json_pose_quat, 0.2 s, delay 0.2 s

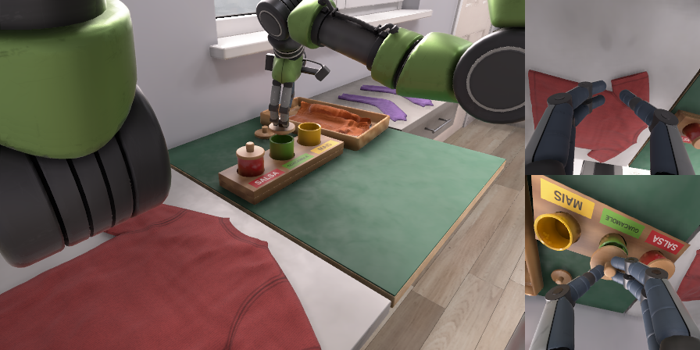R 452 -230 909, 10 6 -99, -53 85 0, 7, tips 0 -19 145, 12 7 146, -12 5 146. L 518 180 921, 0 0 -100, 28 -96 0, 19, tips 0 19 145, 12 -17 146, -12 -17 147. Base. Camera -63 250 1173, 67 -55 -50, -65 -76 -3
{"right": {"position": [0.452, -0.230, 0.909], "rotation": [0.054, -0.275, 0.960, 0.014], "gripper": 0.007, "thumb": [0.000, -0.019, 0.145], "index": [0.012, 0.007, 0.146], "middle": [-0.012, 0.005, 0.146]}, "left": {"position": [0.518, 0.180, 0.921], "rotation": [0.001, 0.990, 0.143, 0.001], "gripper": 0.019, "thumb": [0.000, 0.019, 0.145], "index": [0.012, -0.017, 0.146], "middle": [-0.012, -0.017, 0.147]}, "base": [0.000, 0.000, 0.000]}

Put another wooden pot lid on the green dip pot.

{"right": {"position": [0.450, -0.228, 0.891], "gripper": 0.000, "thumb": [0.000, -0.011, 0.142], "index": [0.012, 0.003, 0.144], "middle": [-0.012, -0.004, 0.142]}, "left": {"position": [0.517, 0.180, 0.921], "middle": [-0.012, -0.018, 0.147]}}
